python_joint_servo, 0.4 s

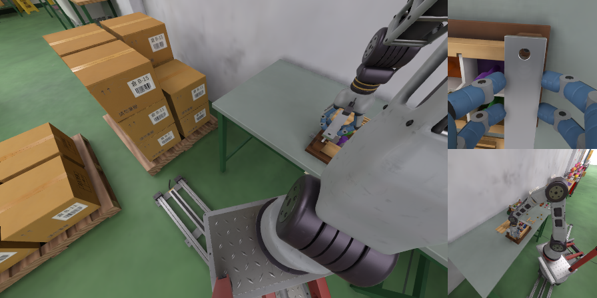R joints 44 15 128 -9 38 -75, 569 -296 113, -7 -6 -100, 78 62 -10, 31, tips 19 -22 146, 18 24 146, -18 21 146, -18 -25 146. Torso joints 381. Base. Camera 292 175 519, 54 -12 -83, -21 -98 0
arm.servo_j([0.761, 0.264, 2.234, -0.159, 0.660, -1.308])
arm.gripper.move(0.031)
arm.move_thumb(0.019, -0.022, 0.146)
arm.move_index(0.018, 0.024, 0.146)
arm.move_middle(-0.018, 0.021, 0.146)
arm.move_ring(-0.018, -0.025, 0.146)
torso.move(0.381)
base.move(0.000, 0.000, 0.000)

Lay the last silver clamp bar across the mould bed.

arm.servo_j([0.764, 0.272, 2.248, -0.157, 0.630, -1.309])
arm.gripper.move(0.016)
arm.move_thumb(0.019, -0.010, 0.141)
arm.move_index(0.018, 0.005, 0.139)
arm.move_middle(-0.018, 0.004, 0.139)
arm.move_ring(-0.018, -0.005, 0.139)
